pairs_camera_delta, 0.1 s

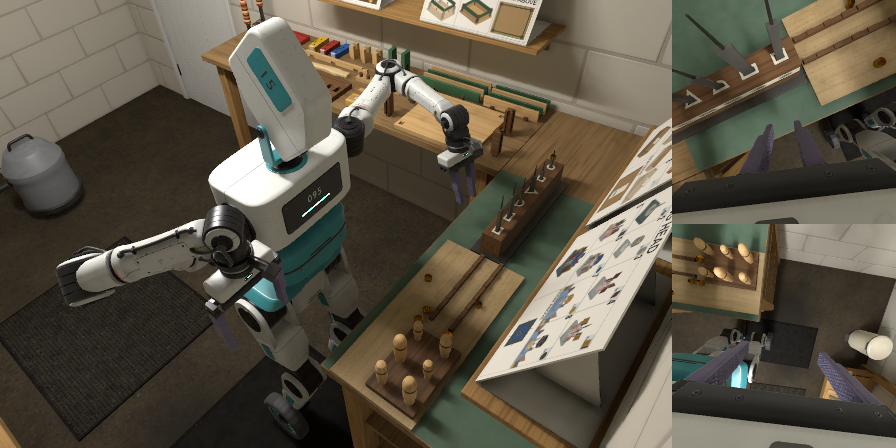R -156 189 1019, 10 70 71, -65 59 -49, 128. L 392 -85 1546, 26 79 56, -83 48 -29, 38. Base. Camera 1182, -10 -70 -71

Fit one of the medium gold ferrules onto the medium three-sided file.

R: position x=+0 y=+0 z=+0 | L: position x=-40 y=+43 z=-18 rotation rx=+2.5 ry=+0.5 rz=+3.4 | base forward=+0 left=+0 turn_left=+0.0
